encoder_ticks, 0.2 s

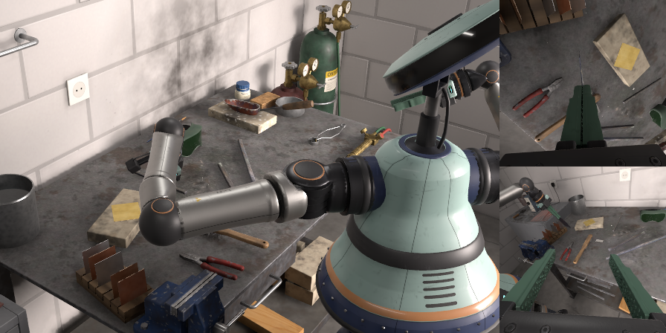R joints 48 38 -10 120 -77 83 5, 390 -91 398, 17 91 -38, 90 -30 -32, 80. L joints 97 106 -90 118 83 -79 -52, 345 504 206, 34 9 -94, 83 43 34, 0. Torso joints 423. Camera -1057 577 1107, 85 -18 -50, -18 -98 3
2597,2481,1936,3419,1175,2989,2110,80,3155,3259,1029,3387,2989,1149,1458,0,423

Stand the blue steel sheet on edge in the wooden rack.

2597,2481,1936,3419,1175,2990,2111,80,3151,3300,1066,3310,3039,1045,1372,0,422
